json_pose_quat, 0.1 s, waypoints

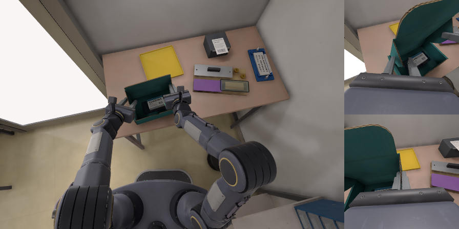R 589 -82 152, 85 21 -48, 23 -97 -2, 2. L 522 110 152, 76 -24 -61, -31 -95 0, 35. Base. Camera 215 -72 891, 31 -1 -95, -3 -100 0
{"right": {"position": [0.589, -0.082, 0.152], "rotation": [0.069, -0.854, -0.093, -0.506], "gripper": 0.002}, "left": {"position": [0.522, 0.110, 0.152], "rotation": [0.067, 0.886, -0.139, 0.437], "gripper": 0.035}, "base": [0.000, 0.000, 0.000]}

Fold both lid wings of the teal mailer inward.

{"right": {"position": [0.563, -0.089, 0.107], "rotation": [0.070, -0.859, -0.095, -0.497], "gripper": 0.000}, "left": {"position": [0.493, 0.102, 0.116], "rotation": [0.116, 0.849, -0.207, 0.471], "gripper": 0.034}}
